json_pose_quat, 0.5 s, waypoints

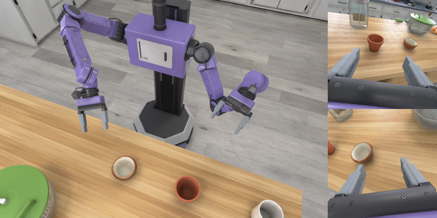R 654 -31 145, 68 42 -60, 44 -89 -13, 76. L 476 436 193, 90 -32 -29, -32 -95 3, 94. Camera 979 391 896, -55 -22 -81, -37 93 0
{"right": {"position": [0.654, -0.031, 0.145], "rotation": [0.157, -0.879, -0.174, -0.416], "gripper": 0.076}, "left": {"position": [0.476, 0.436, 0.193], "rotation": [0.111, 0.794, -0.122, 0.585], "gripper": 0.094}}

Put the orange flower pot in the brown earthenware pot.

{"right": {"position": [0.641, -0.044, 0.148], "rotation": [0.154, -0.879, -0.183, -0.413]}, "left": {"position": [0.483, 0.438, 0.189], "rotation": [0.098, 0.806, -0.103, 0.574]}}
